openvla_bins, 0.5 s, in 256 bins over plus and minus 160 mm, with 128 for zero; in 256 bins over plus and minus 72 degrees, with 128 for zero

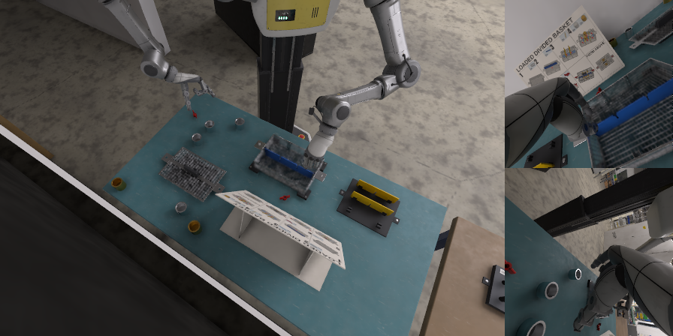R -221 -287 1124, 35 80 49, 82 -52 26, 74, tips 9 -10 133, 17 112 134, 6 47 80, -11 43 72. L 223 -19 1036, 0 56 83, 52 -71 48, 9, tips 16 -33 134, 17 -69 135, 7 -47 75, -11 -45 67. Base. Camera 1843, -3 -49 -87

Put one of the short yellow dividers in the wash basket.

128 128 128 128 128 128 181 128 128 128 128 128 128 128 128 128 128 128 128 223 171 93 129 128 130 19 128 127 128 128 128 128 128 127 130 129 129 130 128 128 128
